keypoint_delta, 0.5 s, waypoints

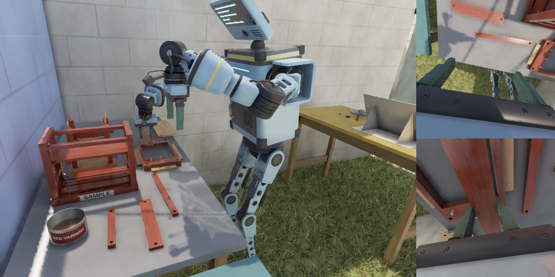R -321 490 1233, -9 97 24, -93 0 -36, 42. L -100 243 756, 0 100 0, -37 0 93, 110. Base. Camera 1402, 1 37 93, 100 -4 0

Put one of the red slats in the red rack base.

R530517430490499496508499504 L500500500 B500500500
